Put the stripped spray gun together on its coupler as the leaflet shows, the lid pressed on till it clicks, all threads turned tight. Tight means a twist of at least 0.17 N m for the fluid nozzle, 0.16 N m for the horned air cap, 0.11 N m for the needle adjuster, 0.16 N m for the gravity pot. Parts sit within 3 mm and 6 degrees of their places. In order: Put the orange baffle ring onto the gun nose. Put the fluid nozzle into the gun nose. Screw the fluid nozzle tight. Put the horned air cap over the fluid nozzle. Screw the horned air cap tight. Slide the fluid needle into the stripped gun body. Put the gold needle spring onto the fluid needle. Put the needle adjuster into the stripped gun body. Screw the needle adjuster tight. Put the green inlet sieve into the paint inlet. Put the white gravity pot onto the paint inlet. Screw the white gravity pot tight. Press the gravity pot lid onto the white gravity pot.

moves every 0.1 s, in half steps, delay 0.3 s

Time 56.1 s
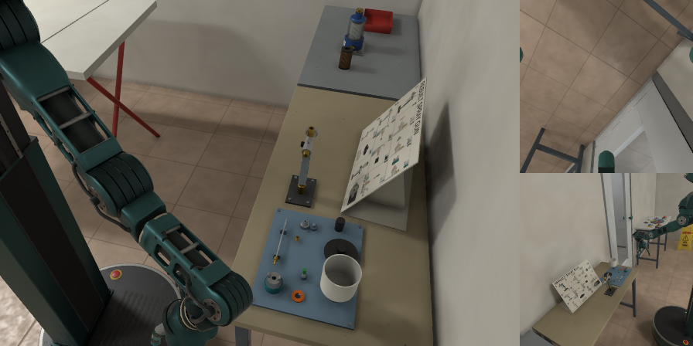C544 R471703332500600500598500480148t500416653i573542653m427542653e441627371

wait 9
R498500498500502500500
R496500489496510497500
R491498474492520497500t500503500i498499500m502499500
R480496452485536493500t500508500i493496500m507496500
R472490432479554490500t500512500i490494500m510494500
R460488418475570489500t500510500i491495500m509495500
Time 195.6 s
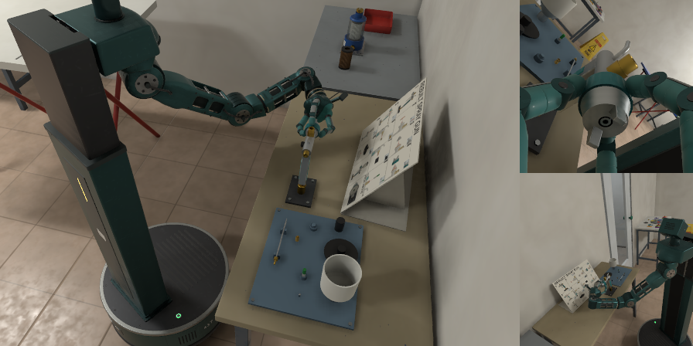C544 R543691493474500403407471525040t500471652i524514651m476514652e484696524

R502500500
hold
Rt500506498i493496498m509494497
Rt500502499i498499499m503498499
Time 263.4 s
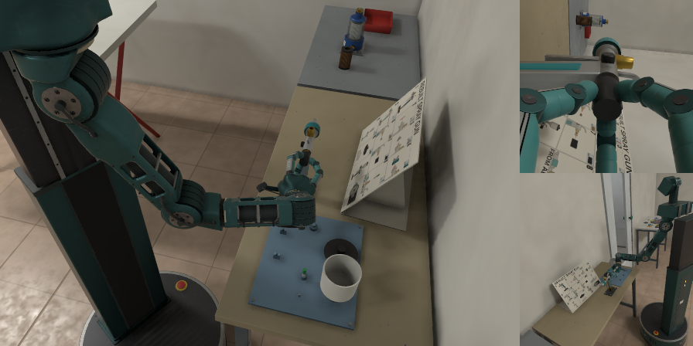C544 R533692457526500597540409489020t500482652i515509652m484509652e462671399

R500500498517500562500
hold
R500502498502500502500
hold
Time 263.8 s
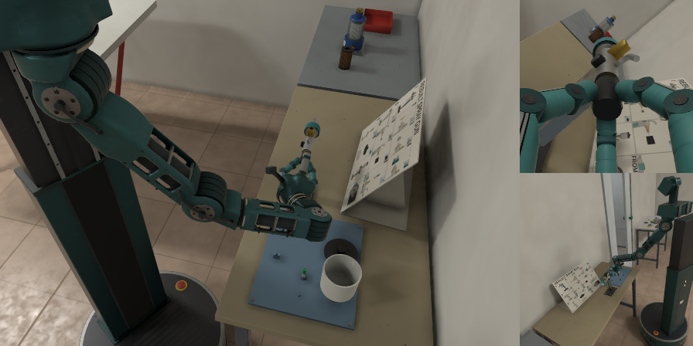C544 R533691457526501597594476475019t500482652i515509652m484509652e473664398

hold
Rt500505498i493496497m507497497
R500500500498500491500t500501499i498499499m502499499
R502500500488500455500t500499500i501500500m499500500
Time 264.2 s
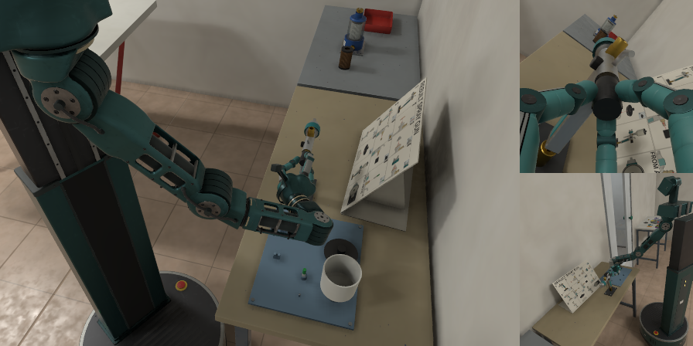C544 R533691457525500597596486475019t500482652i515509652m484509652e476662398

R502502500477500416500t500499500i501501500m499501500
R500500500472500395500t500498500i501501500m498501500
R498500500471500391500
R498500500469500391500i500500499
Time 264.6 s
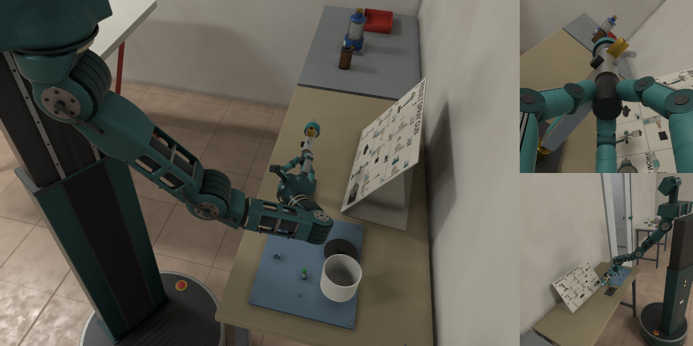C544 R534692457525500597593474476021t500481652i517510652m484510652e474664398

R500498500469500391500
R500498500471500391500
R498500500471500391500
R498500500471502389500
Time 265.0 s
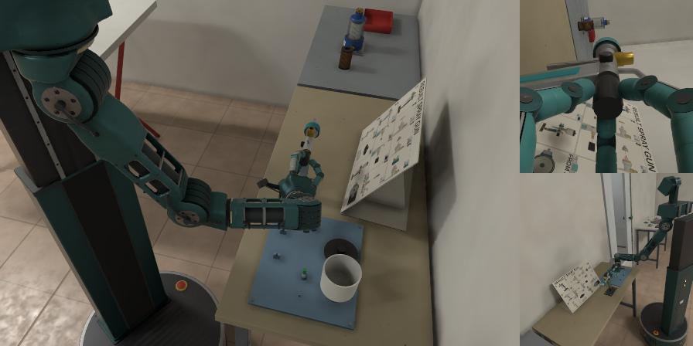C544 R534692457525500597548413488025t500479652i518510652m482510652e462671399

R498500500472502397500t500501501i499500501m501499501
R500500500482502434500t500504501i498499501m503498501
Ri497498501
Rt500504500i496498500m504497500
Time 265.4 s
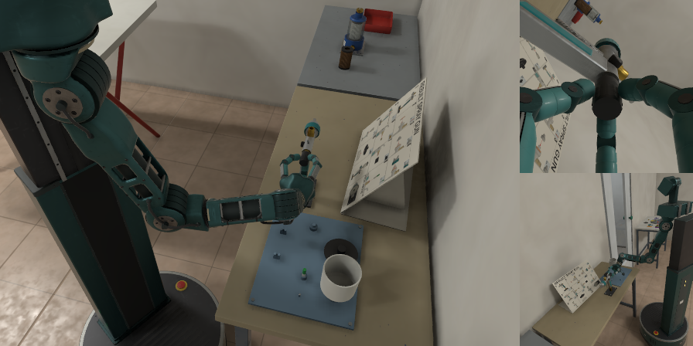C544 R534691457525500597471404507025t500479652i518510651m482511652e449677401

R500500500504500509500t500503498i497498498m504498498
R500500502514500545500t500506497i493496496m508496496
R500500502523500586500t500509495i489494494m511493493
R500500500527500607500
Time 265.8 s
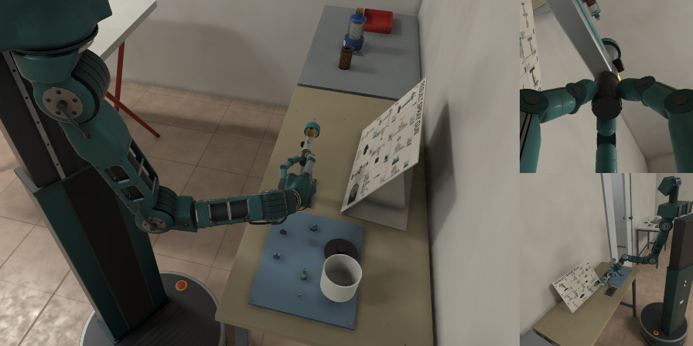C544 R534691457525501597445418515021t500482653i517510653m483510653e443679401

R500500500529500611500
R500500498531500609500
R500502498531498609500
R500502498529498609500
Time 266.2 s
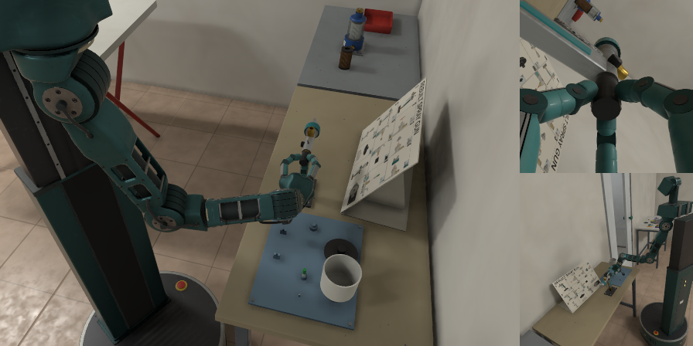C544 R534691457526500597491400502019t500483652i516509652m484509652e451676400

R500500498529498609500
R500502498529500611500
R500502498528500603500t500506497i493496496m508495496
R500500498518500566500t500502499i497498499m503498499
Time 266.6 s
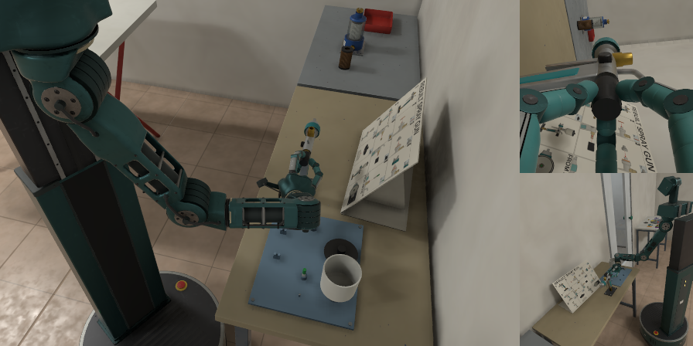C544 R534691457526500597563425483019t500483652i516509652m484509652e465670399

R500502500505500519500t500499500i501500500m499500500
R500502500489500459500t500499500m499501500
R500502500477500414500t500499500i501501500m498501500
R500500500470500395500t500498500i502501500m497502500
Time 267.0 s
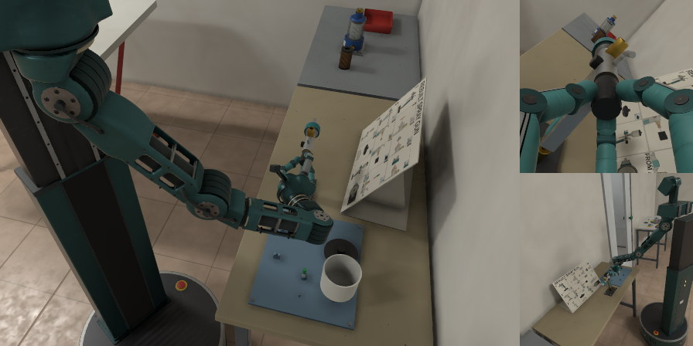C544 R534691457525500597595484475020t500482652i516509652m484509652e475662398

R500498500469500391500m498501500
R500498500471500391500
R500500500471500389500t500499500
R498500500469500389500t500499500m499501500
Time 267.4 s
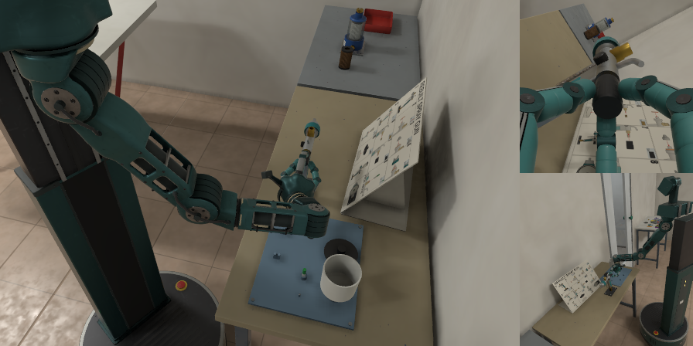C544 R534692457525500597577440480025t500480652i518511652m482510652e468668399

R498500502469500391500t500499500
R498500502471502391500t500499500
R500500500474502398500t500503500i498499500m502499500
R500500500483502436500t500505500i496498500m504498500
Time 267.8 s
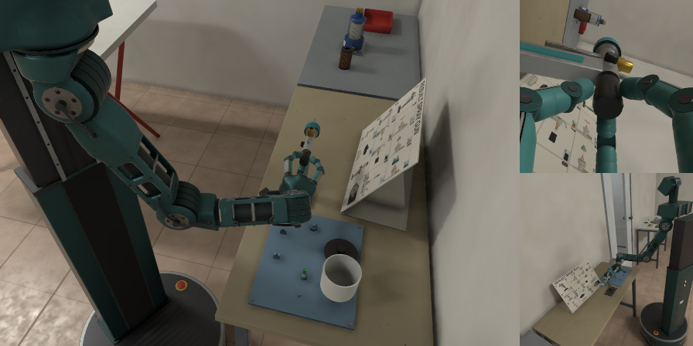C544 R534692457525500597510401498027t500478652i519511652m481511652e455675400

R500500500t500505500i496498500
Rt500502500i496497500m504498500
R500500500502500509500t500502499i498499499m503499499
R500500500512500545500t500505497i494496496m507496496
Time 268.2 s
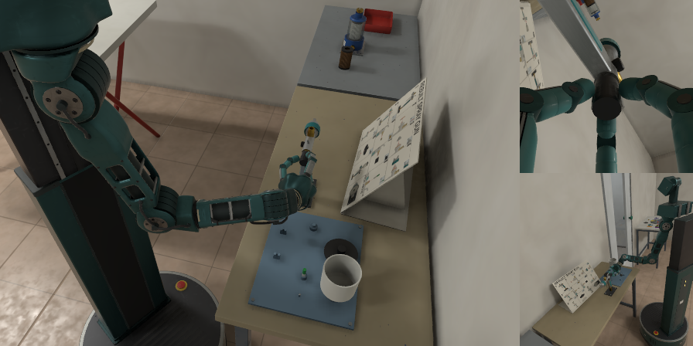C544 R534691457525501597446417514024t500480653i518510653m482510652e444678401

R500500500523500584500t500507497i493496496m508495496
R500500500530500605500
R500500498531500611500t500507497i493496496m508495496
R500500498529498611500t500507497i492495496m509495495
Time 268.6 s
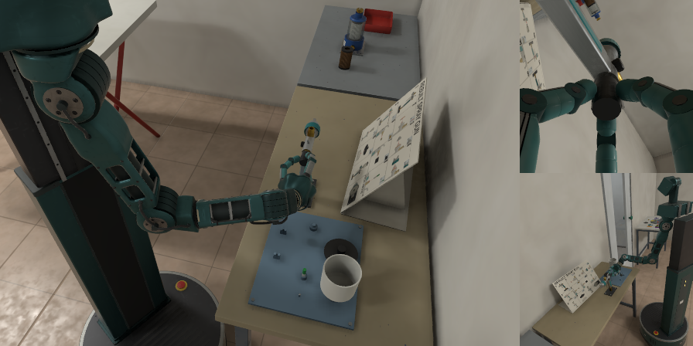C544 R534692457525500597455411512021t500481653i516509652m483510653e445678401

R500500498529498609500t500508496i490494495m510494494
R500500498529498609500m510494495
R500500498531500611500
R500500498531500611500
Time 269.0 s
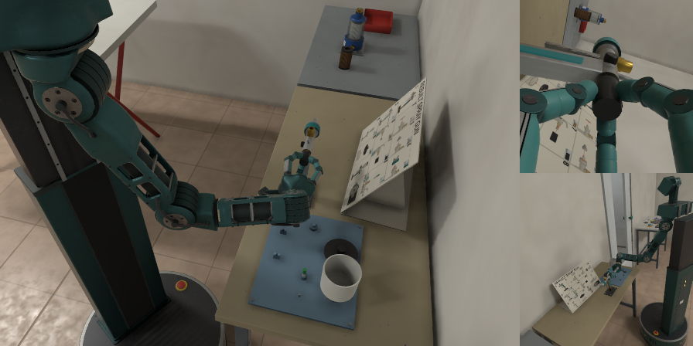C544 R534692457526500597530405492020t500482652i516509652m484509652e458673400

R500500498528500603500
R500500498518500566500
hold
hold
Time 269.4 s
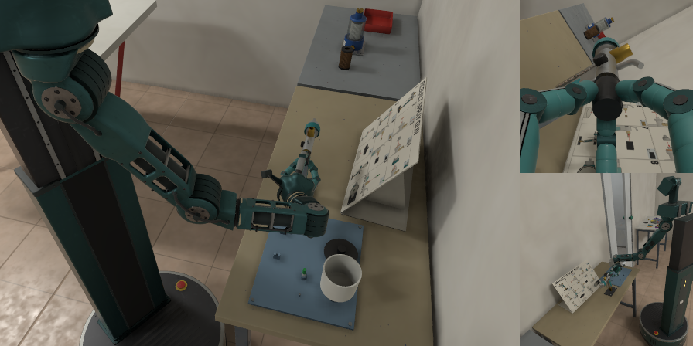C544 R534692457526500597583448478019t500483652i516509652m484509652e471666399

hold
Rt500504499i495497498m505497498
R500500498498500491500t500499500i499500500m501500500
R500500498488500455500i501500500m499500500
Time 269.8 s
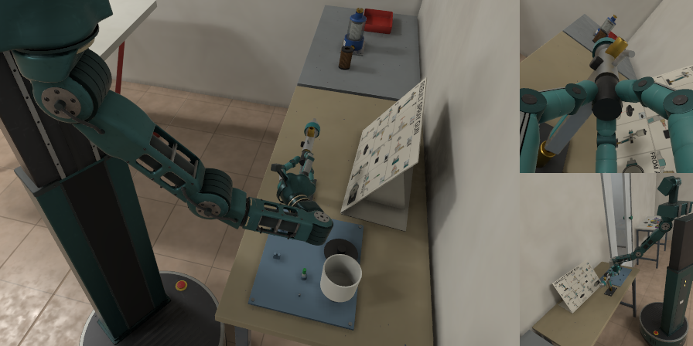C544 R534691457526500597596486475019t500482652i515509652m484509652e475662398

R500502500477500416500t500499500i501501500m499501500
R500500500470500395500t500498499i502501499m498501499
R498500500471500391500
R498500500471500391500t500499500m499501500
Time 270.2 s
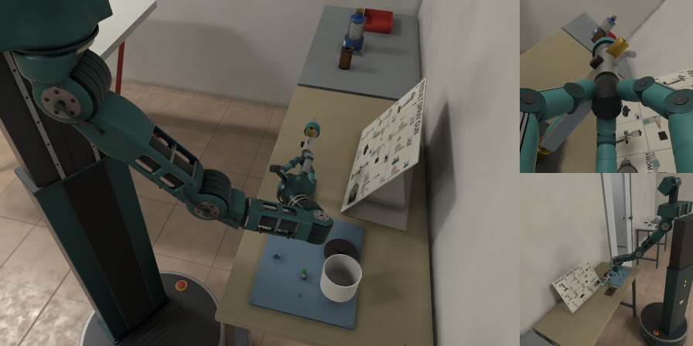C544 R534692457526500597593474475022t500481652i517510652m483510652e474664398

R500500502469500391500
R500498500469500391500t500499501i501501501m499501501
R500498500471500391500
R498500500471500391500
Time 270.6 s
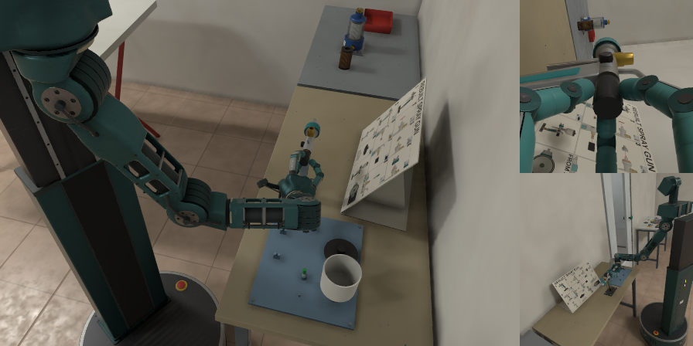C544 R534692457525500597556418485026t500479652i518511652m482510651e462671399

R498500500472502397500t500503500i498499500m502499500
R498502500484502434500t500505500i496498500m504498500
Rt500505500i496498500m504498500
R502500500t500502500i496498500m504497500
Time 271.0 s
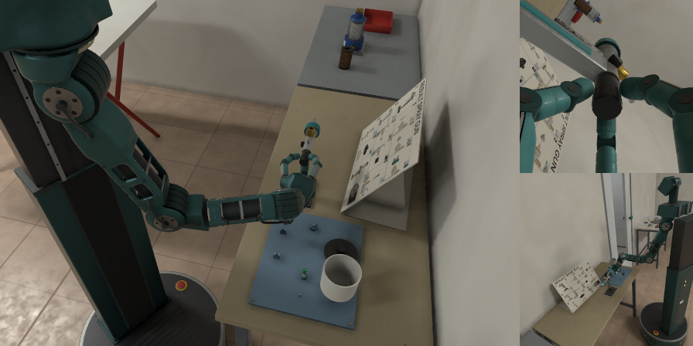C544 R534691457524500597472404507028t500478652i520511652m481511652e449677401

R502500500502500509500t500503499i498499499m503498499
R500500502512500545500t500506497i493496496m507496496
R500500502523500586500t500509496i489494494m511494494
R502500500527500607500t500507497i492495496m509495495
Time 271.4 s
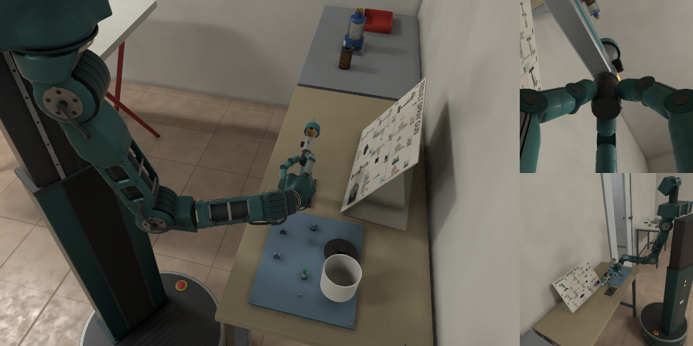C544 R534692457525500597445418514021t500482653i517510653m483510653e444679401

R502500500529500611500t500508496i491495495m510494494
R500500500529500611500m511494494
R500500500531500609500
R502502498531498609500
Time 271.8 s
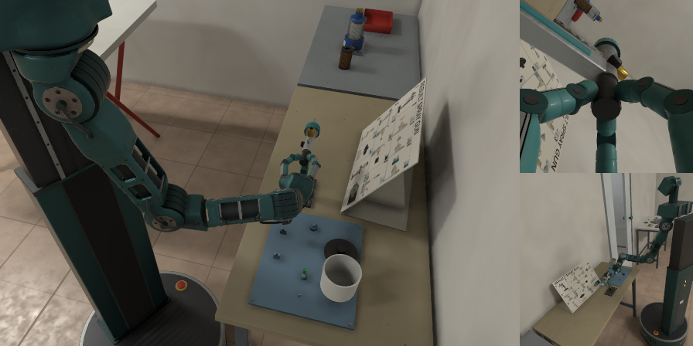C544 R534691457525500597491400502019t500483652i516509652m484509652e451676400

R502502498531498611500
R500502498529498611500
R500502498528500603500t500506498i493496497m508496497
R500502498518500566500t500502499i497499499m503498499
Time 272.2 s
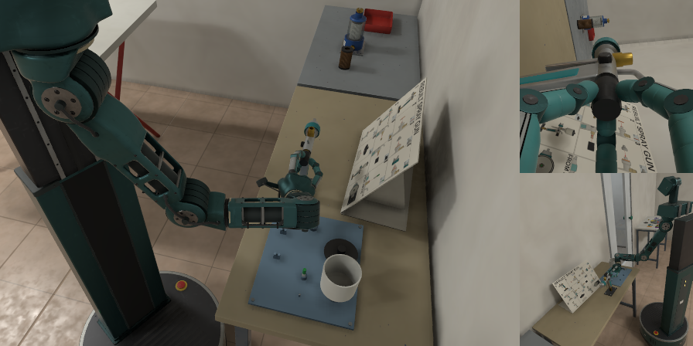C544 R534691457526500597563425483019t500483652i516509652m484509652e464670399

R500502500505500519500t500499500i501500500m499500500
R500502500489500459500t500499500m499501500
R500502500477500414500t500499500i501501500m498501500
R500500500471500393500t500498500i501501500m498501500
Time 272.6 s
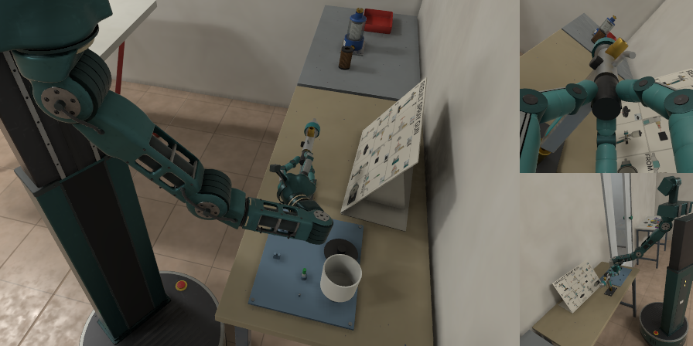C544 R534691457525500597596484475020t500482652i516509652m484509652e475662398

R500498500469500391500
R500500500469500391500
R500500500471500391500
R500500500471500391500t500499500
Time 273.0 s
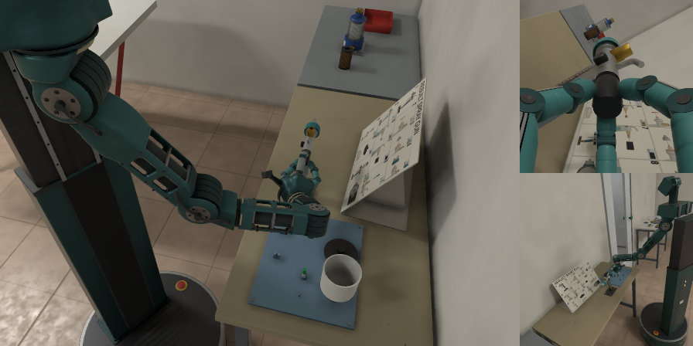C544 R534692457525500597577439480024t500480653i518510652m482510652e468668399

R498498502471500391500m499500500
R498498502471502391500t500499500i501500500
R498500500474502398500t500503500i498499500m502499500
R500502500482502434500t500505500i496498500m504498500
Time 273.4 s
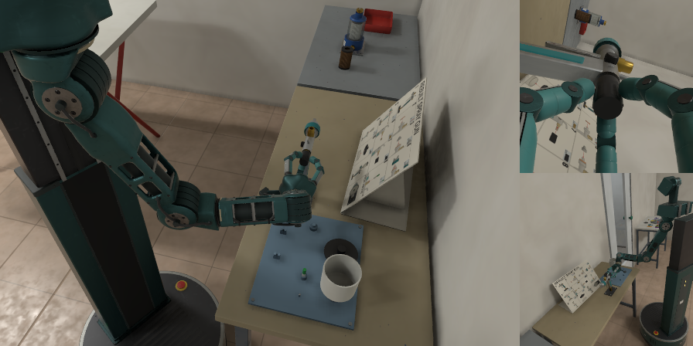C544 R534692457525500597510401498026t500479653i519511652m482511652e456674400

Rt500505500
R500500500t500501500i496498500m499500500
R500500500504500509500t500503498i497498498m504498498
R500500500514500545500t500506497i493496496m509495496
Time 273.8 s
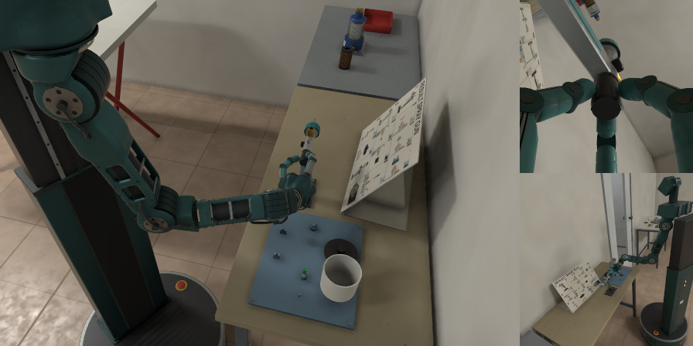C544 R534692457525501597447417514024t500480653i517510652m482510652e444678401

R500500500523500584500m509495496
R500500500529500607500t500507497
R500500500531500611500t500507497i493496496m509495496
R500500498529498609500t500508497i491495496m510494495
